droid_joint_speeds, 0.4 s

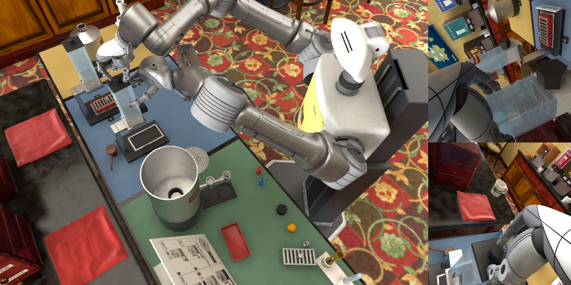R joints 109 38 -76 82 76 -86 74, 752 -30 382, 0 0 -100, 99 -14 0, 19, tips 15 26 134, 16 76 135, 7 47 80, -11 44 71. L joints 122 25 -106 90 -140 69 -147, 744 -36 289, 77 58 -25, -60 80 0, 69, tips 12 -8 134, 25 -94 135, 7 -94 135, -11 -43 71. Torso joints 594. Base. Camera 411 625 1076, 3 -53 -85, -100 -6 0

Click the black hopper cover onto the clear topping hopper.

[0.00, 0.00, 0.00, 0.01, 0.00, 0.00, 0.00, 1.00, 0.003, 0.038, -0.010, 0.006, -0.039, -0.010, 0.000, 0.000, -0.010, 0.000, 0.000, -0.007, 0.00, 0.00, 0.00, 0.00, 0.00, 0.00, 0.00, 0.53, 0.002, -0.036, -0.001, 0.000, 0.017, 0.000, 0.000, 0.018, -0.001, 0.000, 0.000, -0.007, 0.000, 0.000, 0.000, 0.000]
